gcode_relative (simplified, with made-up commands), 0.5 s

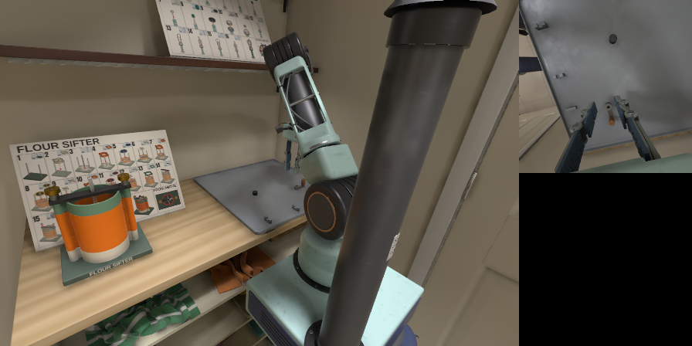R 467 -344 119, -1 1 -100, 100 0 -1, 41. Base. Camera -167 374 499, 70 -59 -40, -63 -78 6

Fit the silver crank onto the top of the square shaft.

G91 G1 X-2.1 Y-37.7 Z-34.8 A0.2 B0.0 C-1.1 S41.1
